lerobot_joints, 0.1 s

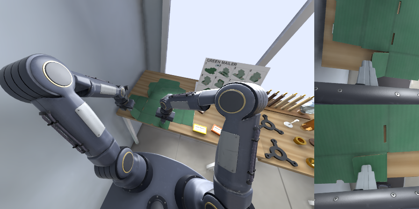R joints -35 53 7 96 -27 44 61, 389 98 801, 0 7 -100, 0 -100 -7, 0. L joints 14 14 -10 120 -19 29 -5, 388 346 838, 21 -3 -98, 7 -100 4, 0. Torso joints 440. Base. Camera 42 26 1447, 58 20 -79, 32 -95 0
{"right_j1.pos": -34.8, "right_j2.pos": 53.4, "right_j3.pos": 7.4, "right_j4.pos": 96.1, "right_j5.pos": -26.8, "right_j6.pos": 44.5, "right_j7.pos": 61.3, "right_grip.pos": 0, "left_j1.pos": 13.8, "left_j2.pos": 13.8, "left_j3.pos": -10.0, "left_j4.pos": 120.1, "left_j5.pos": -19.5, "left_j6.pos": 29.3, "left_j7.pos": -5.4, "left_grip.pos": 0, "t1.pos": 439.8, "forward.pos": 0.0, "left.pos": 0.0, "turn_left.pos": 0.0}

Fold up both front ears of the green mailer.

{"right_j1.pos": -34.8, "right_j2.pos": 53.8, "right_j3.pos": 7.4, "right_j4.pos": 96.2, "right_j5.pos": -26.7, "right_j6.pos": 43.9, "right_j7.pos": 61.4, "right_grip.pos": 0, "left_j1.pos": 13.6, "left_j2.pos": 16.3, "left_j3.pos": -4.6, "left_j4.pos": 116.1, "left_j5.pos": -11.8, "left_j6.pos": 40.1, "left_j7.pos": -9.8, "left_grip.pos": 0, "t1.pos": 438.9, "forward.pos": 0.0, "left.pos": 0.0, "turn_left.pos": 0.0}
